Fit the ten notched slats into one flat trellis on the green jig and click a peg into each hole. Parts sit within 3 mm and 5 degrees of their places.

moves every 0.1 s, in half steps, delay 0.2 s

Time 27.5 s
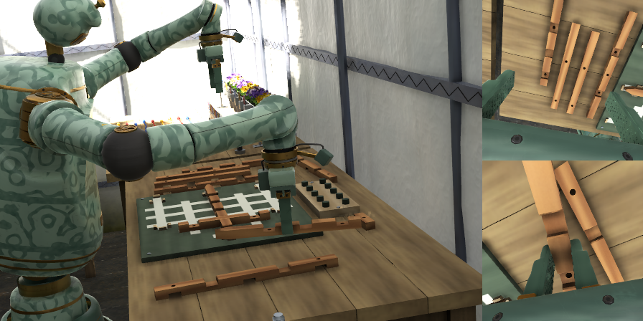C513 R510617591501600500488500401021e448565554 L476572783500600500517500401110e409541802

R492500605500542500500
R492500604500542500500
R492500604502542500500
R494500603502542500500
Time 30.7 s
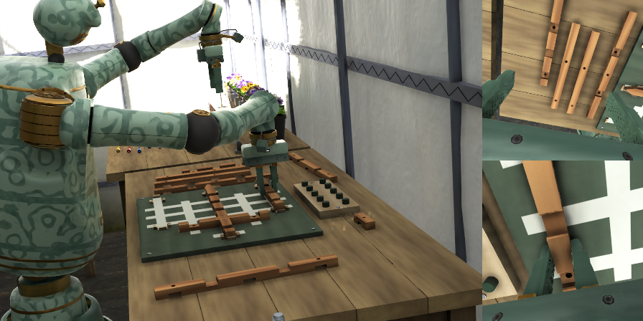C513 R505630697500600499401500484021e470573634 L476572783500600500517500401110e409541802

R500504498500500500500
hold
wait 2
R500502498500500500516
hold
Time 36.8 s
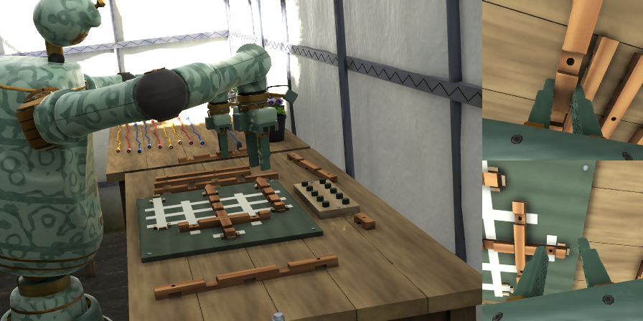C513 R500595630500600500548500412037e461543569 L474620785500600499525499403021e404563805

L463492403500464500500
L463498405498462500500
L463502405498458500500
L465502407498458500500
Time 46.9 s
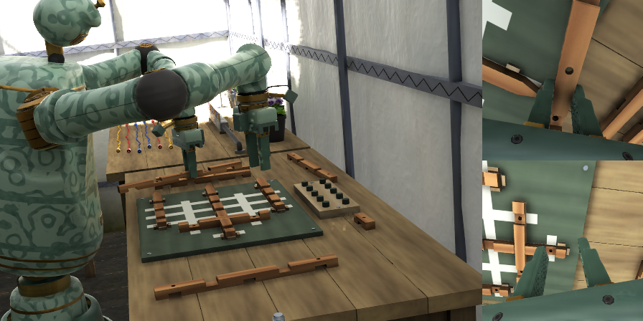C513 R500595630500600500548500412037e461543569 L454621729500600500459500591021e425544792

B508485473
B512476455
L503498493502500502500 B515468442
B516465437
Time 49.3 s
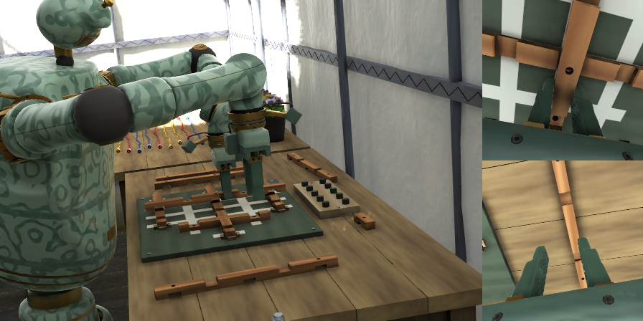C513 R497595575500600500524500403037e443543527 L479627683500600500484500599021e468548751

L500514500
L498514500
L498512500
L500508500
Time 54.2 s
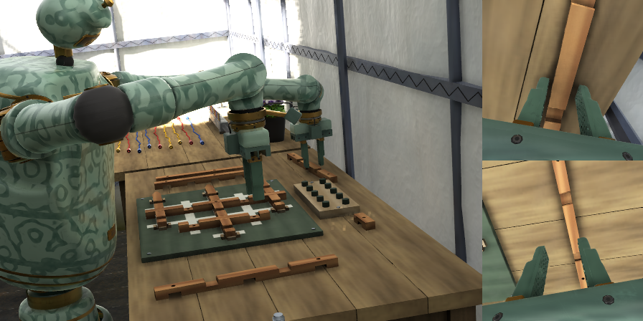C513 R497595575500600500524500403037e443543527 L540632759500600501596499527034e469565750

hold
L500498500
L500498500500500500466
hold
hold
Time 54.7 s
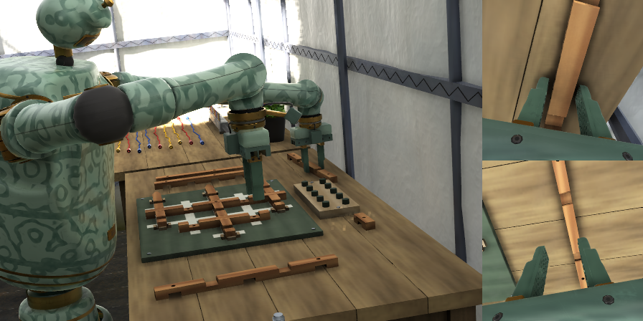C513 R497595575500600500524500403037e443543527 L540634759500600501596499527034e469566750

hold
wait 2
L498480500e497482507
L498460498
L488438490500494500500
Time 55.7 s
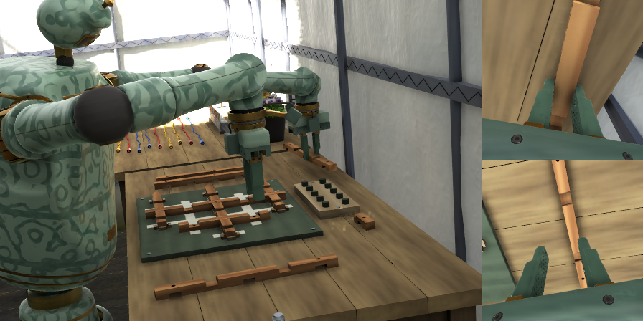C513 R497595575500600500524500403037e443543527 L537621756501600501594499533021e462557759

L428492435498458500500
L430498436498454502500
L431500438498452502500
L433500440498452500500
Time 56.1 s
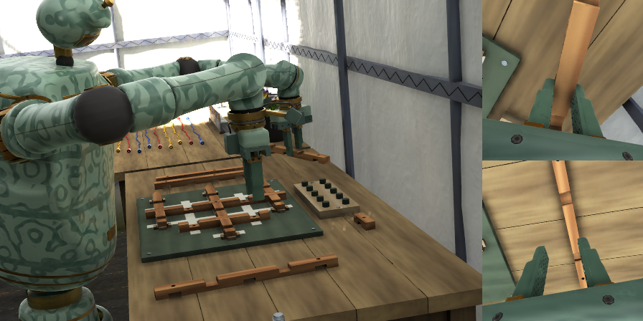C513 R497595575500600500524500403037e443543527 L523617743501600502581498559021e453554768

L436500441498450500500e478484514
L436500441498450500500
L436500441498450500500
L436502441498450502500
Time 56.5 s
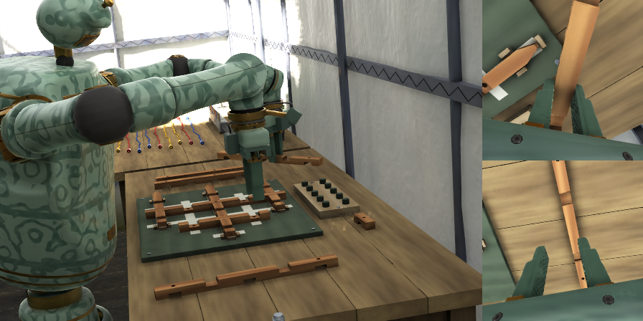C513 R497595575500600500524500403037e443543527 L509617731501600501555498583021e448551771

L436502441498450500500
L433502438498452500500
L433500438498454500500
L432504436498458500500
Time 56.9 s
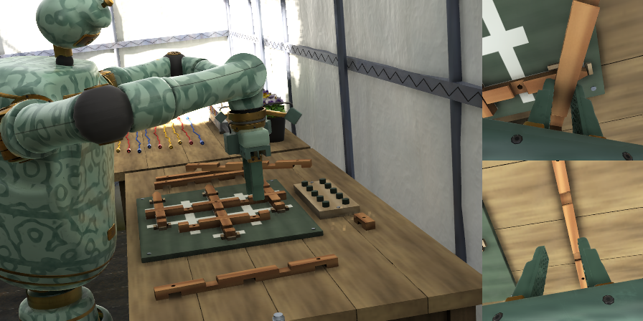C513 R497595575500600500524500403037e443543527 L496618719501600501523499597021e447550771

L433508438498462500500
L440514444498468500500
L450520455498476502500
L466524470498486502500
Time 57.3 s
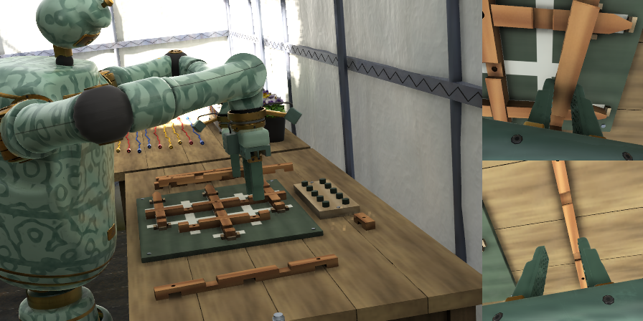C513 R497595575500600500524500403037e443543527 L482619706501600500493500600021e450549769

L480524481
L491514494500498500500
L496504499
hold
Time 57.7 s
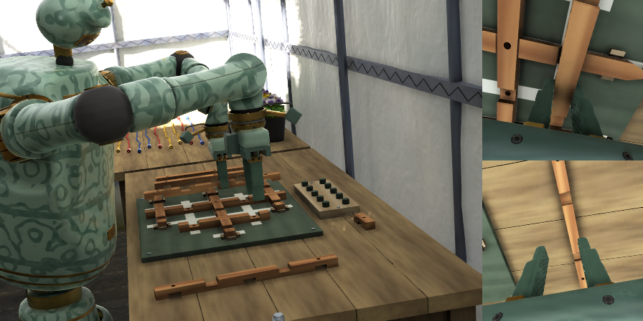C513 R497595575500600500524500403037e443543527 L476624700499600500484500599021e453551767

L500500500
hold
L500508500
L498516502
L498518502
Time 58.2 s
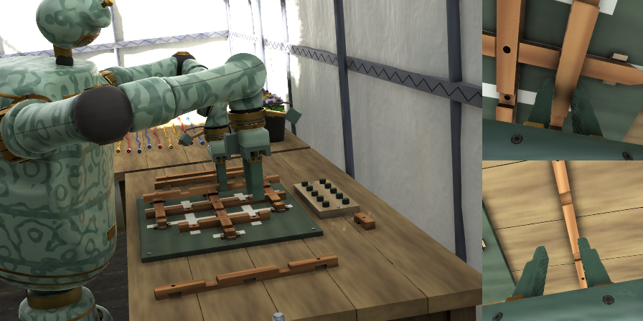C513 R497595575500600500524500403037e443543527 L476625700500600500484500599021e453551767

L500516500
L500516500
L500516500
L498514500
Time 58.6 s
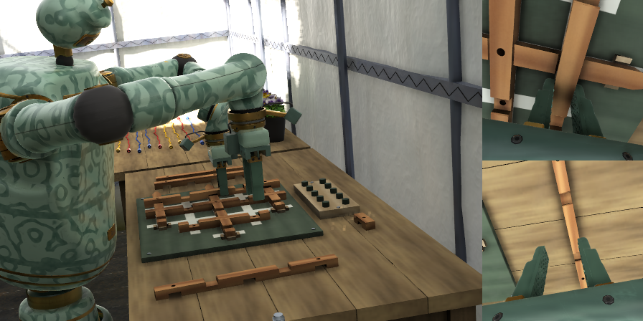C513 R497595575500600500524500403037e443543527 L476628700499600500484500599021e454553767

L500512500
L500508500500500498500
hold
hold
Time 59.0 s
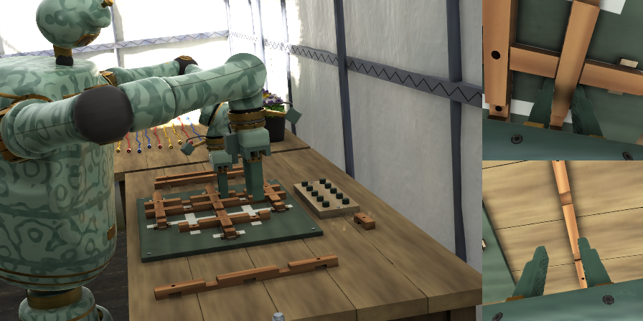C513 R497595575500600500524500403037e443543527 L476631700499600500484500599021e454554767

L500504500
L500502500500500498516
L500500500
hold
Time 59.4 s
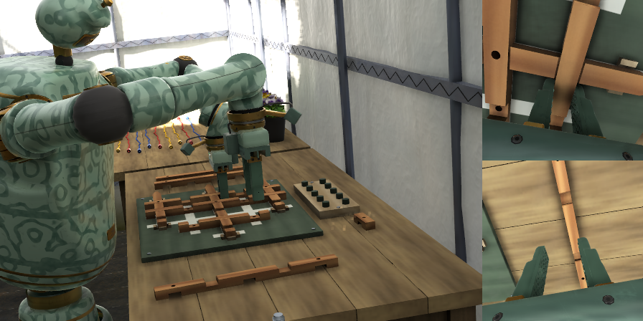C513 R497595575500600500524500403037e443543527 L476631700499600500484500599037e454554767

hold
hold
hold
R499518496500500500505 L498480500
R498538492 L498462500500504500500
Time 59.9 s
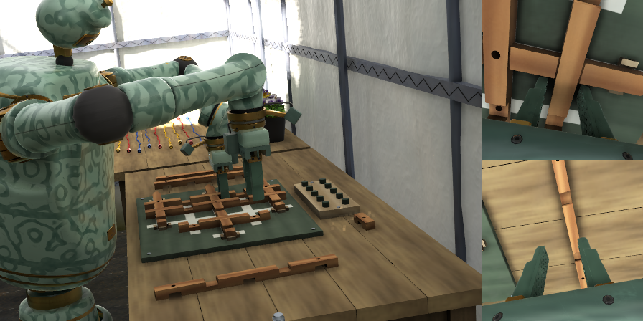C513 R497595575500600500524500403037e443543527 L476631700500600500484500599037e454554767

R499566486 L500454500500520500500
R499584482 L502456502500540500500
R499590484 L505458505500556500500e493480504
R500580488 L507462507502564502500
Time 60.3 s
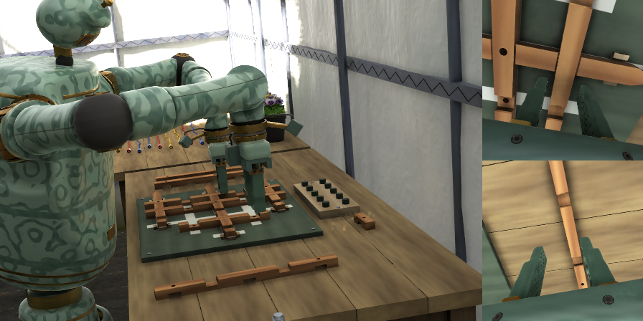C513 R497605573500600500524500403042e442549526 L476623701500600500493500600037e452551768

R500560492 L507468507502566502500
R499540496 L509470506500568500500
R498520498 L510474508500568500500
L510476510502568500500
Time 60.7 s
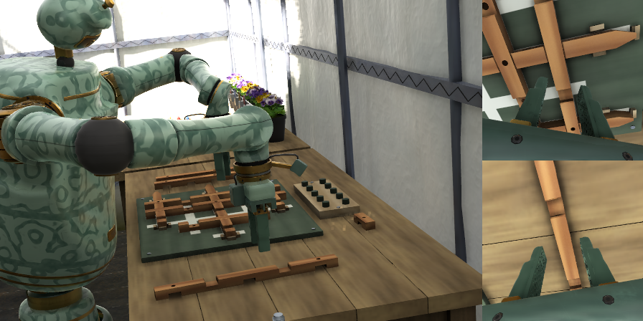C513 R497621571500600500524500403042e442556525 L478616702499600500538500592037e451548769

R500500500 L512478510502568500500
L512478510500570500500
L512480510500570502500
L512480510502568500500
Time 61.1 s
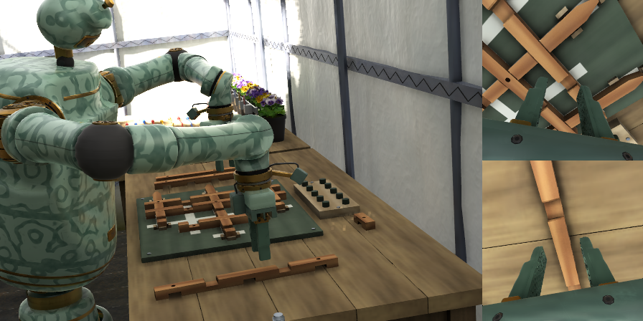C513 R497622571500600500524500403042e442557525 L480611704500600500578500563037e449549770

L512482510502568500500
L513482512500568500500
L514484511500568500500
L514484511500568500500
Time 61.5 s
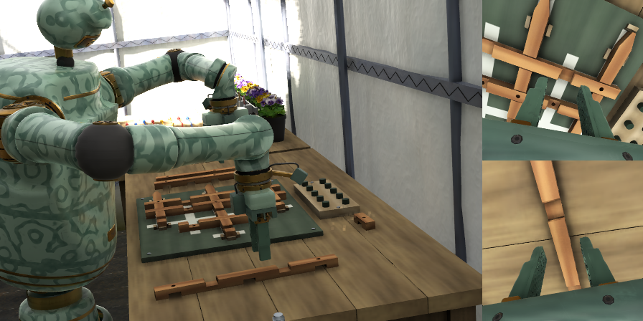C513 R497622571500600500524500403042e442557525 L483607706500600501598500518037e449549770

L516486511502568500500
L517486513502570500500
L517486513500570500500
L515486513500568500500
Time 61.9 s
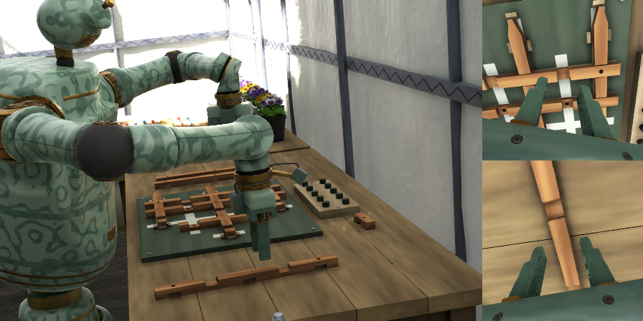C513 R497622571500600500524500403042e442557525 L487604708500600500595500469037e449550770

L517488513500568500500e496498503
L519488515500568500500
L519486515502568500500
L517488515502568500500
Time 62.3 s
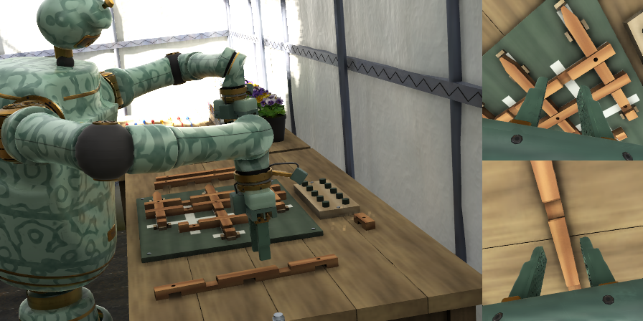C513 R497622571500600500524500403042e442556525 L490601711500600500568500427037e448550771

L520488517500568500500
L522488518500568500500
L524486518500568500500
L524486518502564500500
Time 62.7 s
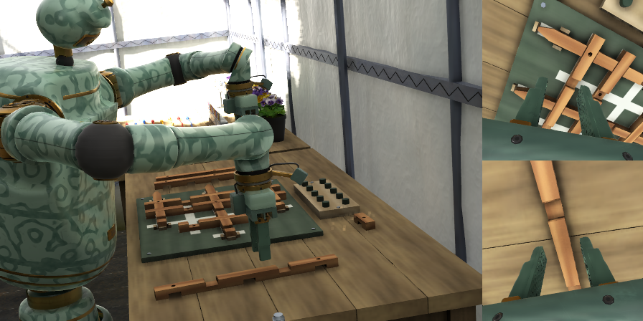C513 R497622571500600500524500403042e442556525 L495599714500600500526500403037e449552771

L522486518502556500500
L520488517500546500500
L517488515500530500500
L514490511500518500500
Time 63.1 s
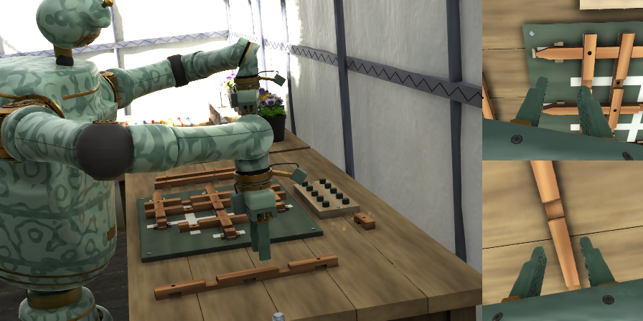C513 R497622571500600500524500403042e442556525 L500596718500600500482500402037e450553770

L509494506
hold
hold
hold
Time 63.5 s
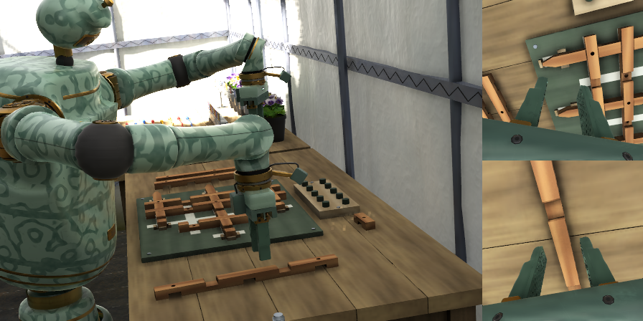C513 R497622571500600500524500403042e442556525 L502595720500600500471500404037e450553769

R498514502
R499532504502500500500
R496542503
R498540500500502500492
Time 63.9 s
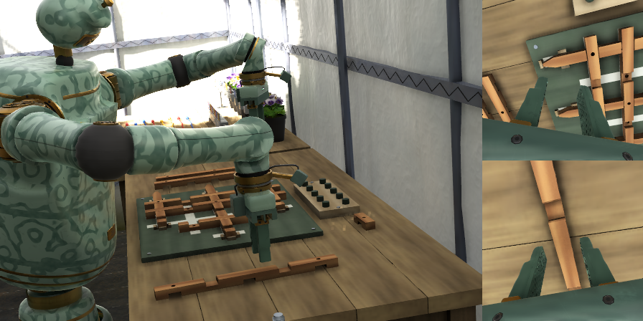C513 R497626571500600501524501403042e442558525 L502595720500600500471500404037e450553769

R498532500
R498524500500500500500
R498512500
hold
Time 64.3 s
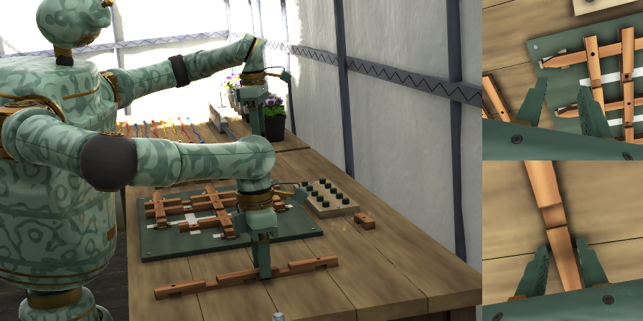C513 R497633571500600501523501403034e443562526 L502595720500600500471500404037e450553769

hold
R500498500500500500466
hold
hold
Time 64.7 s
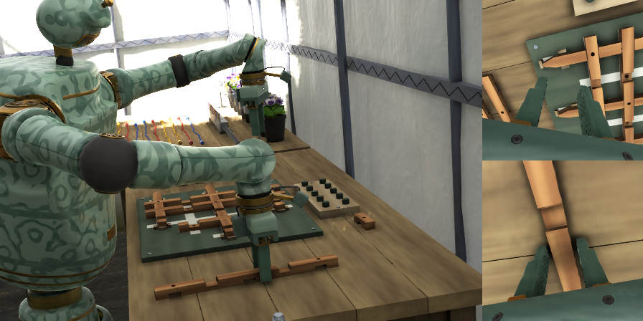C513 R497633571500600501523501403021e443562526 L502595720500600500471500404037e450553769

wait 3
R498482500
R498460502
R492436514500504500500
R484426532500510500500
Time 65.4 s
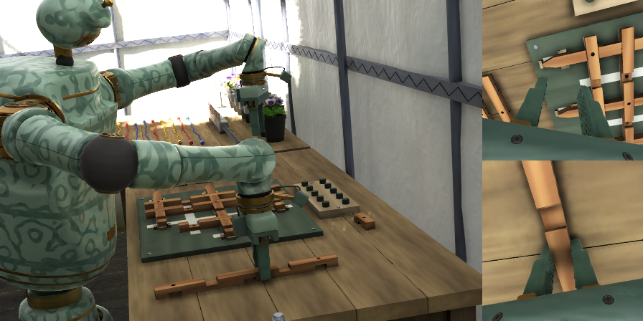C513 R497631572500600501523501403021e442560526 L503595720500600500471500404037e450553769

R471438559500520500500
R460460579500530502500
R454482588500536502500
R455492590500538500500
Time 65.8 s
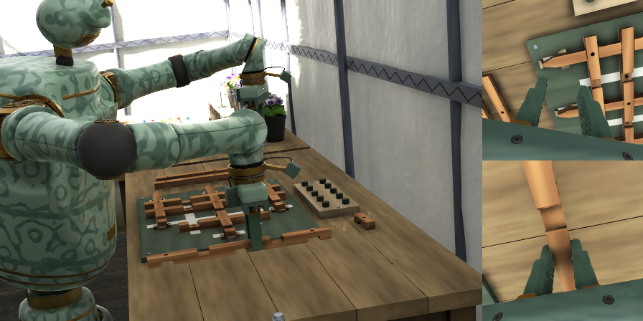C513 R492618580500600501513501401021e445556527 L502595720500600500471500404037e450553769

R454498588500536500500
R456502586500534502500
R460506577502528502500
R466510564502522500500
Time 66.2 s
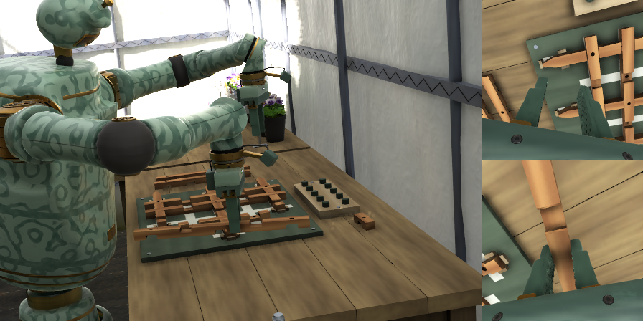C513 R483617598500600500486500401021e452558535 L502595720500600500471500404037e450553769

R476514545502514500500
R485516529500508500500
R492512514
hold
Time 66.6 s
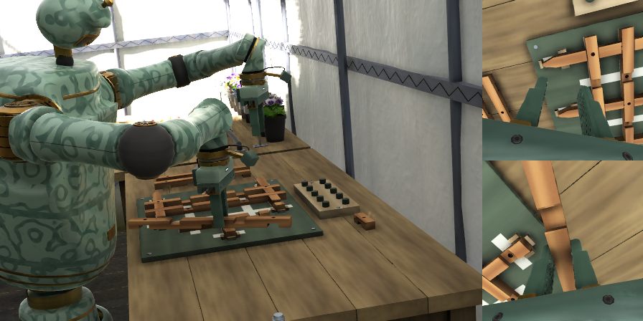C513 R477619610500600501473501404021e456562541 L502595720500600500471500404037e450553769

hold
hold
B500500504
B500502515
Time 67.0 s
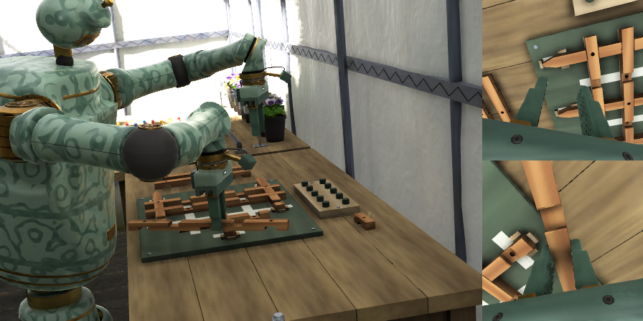C513 R476620611500600500472500404021e457563542 L502595720500600500471500404037e450553769

B500504530
B500506546
B500507558
B499508567
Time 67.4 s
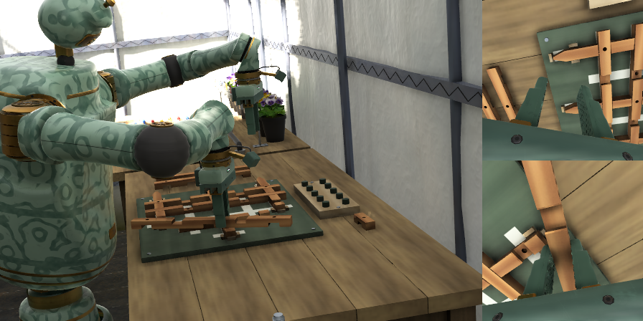C513 R479621621500600501480500402021e465563550 L497595731500600500479500402037e441553776

B499508572
B499509573
B500508569
B500507561
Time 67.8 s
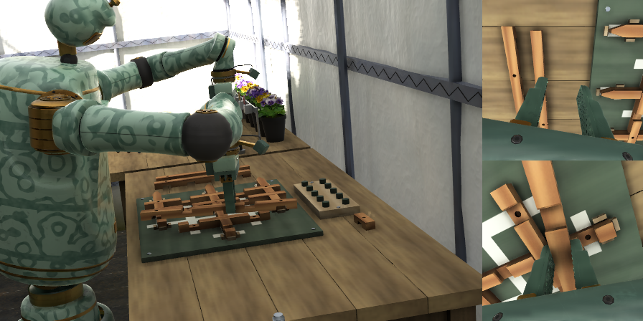C513 R482620646500600500500500400021e483563574 L477595758500600500499500400037e413553791

B500506550
B500505536
B500503520
hold
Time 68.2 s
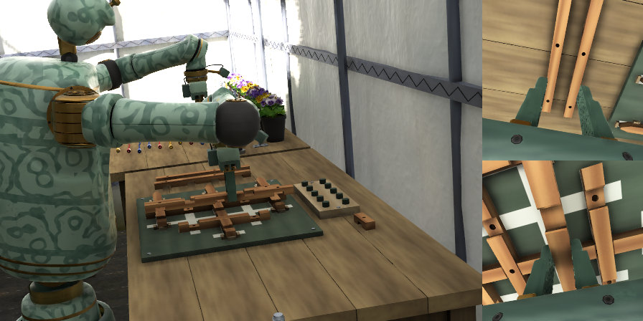C513 R482620665500600500515500401021e493563594 L460595775500600500514500401037e392553798

hold
hold
hold
hold
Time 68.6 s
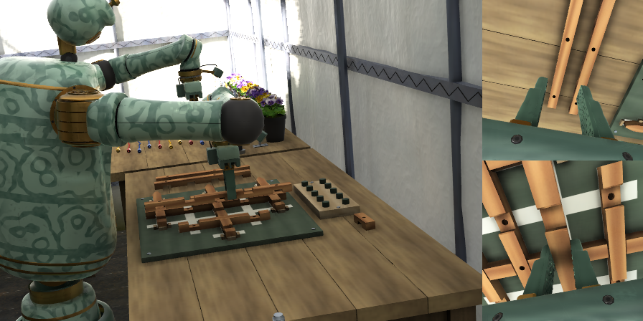C513 R482620666500600500516500401021e494563595 L458595775500600500515500401037e390553798

R498510498
R496522499
R496528499
R498526498
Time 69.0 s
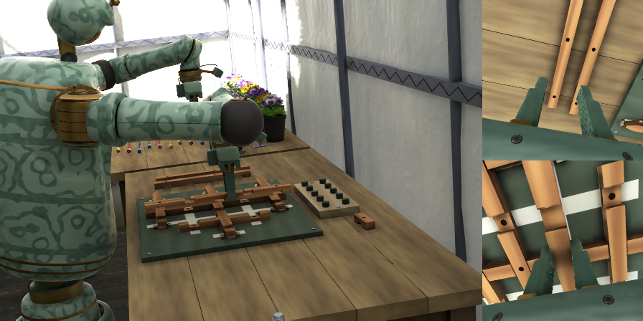C513 R481623666500600500516500401021e493564595 L458595776500600500515500401037e390553798

R500522498
R500518500
R498516500
R498514500
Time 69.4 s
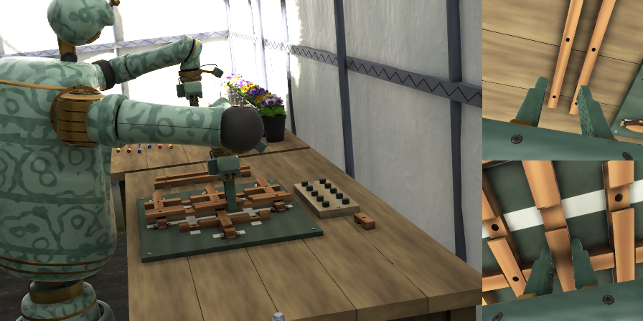C513 R481628666500600500516500401021e493567595 L458595776500600500515500401037e390553798

R500514500
R500512500
R500508498
hold
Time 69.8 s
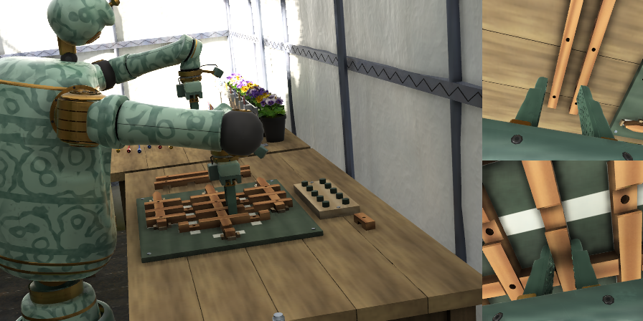C513 R481630667500600500516500401021e493568595 L458595776500600500515500401037e390553798

hold
R498504498
R498502498498500500516
hold
hold
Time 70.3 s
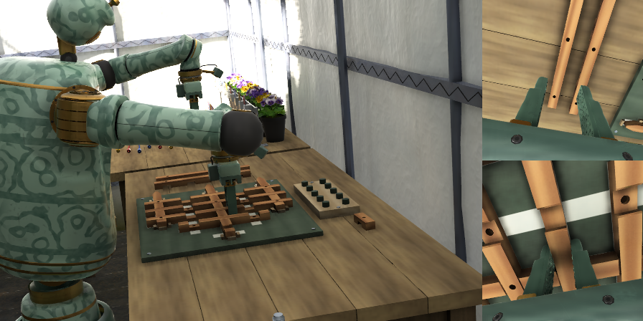C513 R481630666500600500516500401026e493568596 L458595776500600500515500401037e390553798

hold
R500498500
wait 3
R498480498 L498518500500500500505
R500460498502496500500 L498540500
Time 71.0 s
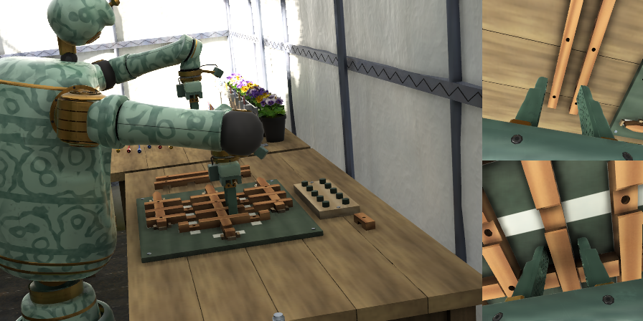C513 R481631666499600499516500401037e493568596 L458595776500600500515500401037e390553798

R505438493500486500500 L498568500
R509426486500474500500 L500586500
R519426474500462500500 L500590500
R527434462500452500500 L498582500
